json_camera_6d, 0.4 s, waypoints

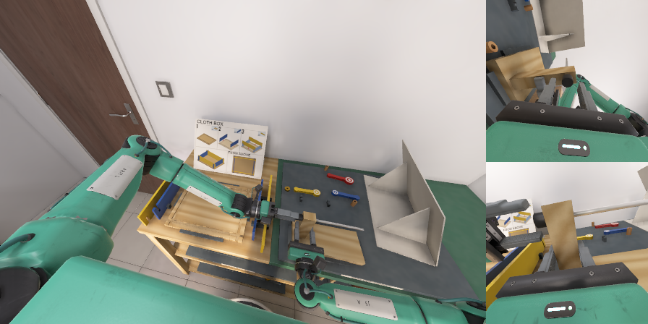R 235 248 624, 22 -69 69, 98 15 -16, 41. L 183 199 588, 97 16 -16, -6 -49 -87, 44. Base. Camera 719, 0 -73 -68
{"right": {"position": [0.235, 0.248, 0.624], "rotation": [-0.005, -0.706, -0.708, 0.976, 0.149, -0.156], "gripper": 0.041}, "left": {"position": [0.183, 0.199, 0.588], "rotation": [0.218, -0.857, 0.467, -0.061, -0.489, -0.870], "gripper": 0.044}, "base": [0.000, 0.000, 0.000]}

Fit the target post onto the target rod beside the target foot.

{"right": {"position": [0.235, 0.250, 0.626], "rotation": [-0.005, -0.709, -0.705, 0.977, 0.148, -0.156], "gripper": 0.001}, "left": {"position": [0.199, 0.199, 0.586], "rotation": [0.210, -0.862, 0.461, -0.058, -0.482, -0.874], "gripper": 0.039}, "base": [0.000, 0.000, 0.000]}
